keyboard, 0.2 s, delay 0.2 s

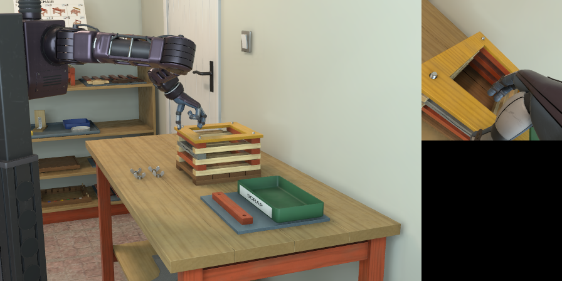R -71 371 1824, 0 100 0, 94 0 33, 56, tips 13 5 105, 20 73 105, 5 73 105, -9 34 56, -18 33 50. Base. Camera 544, 0 23 97, 100 1 0

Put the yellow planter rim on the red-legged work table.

> f11 x8 thumb 0 2 0 index 0 -3 0 middle 0 -3 0
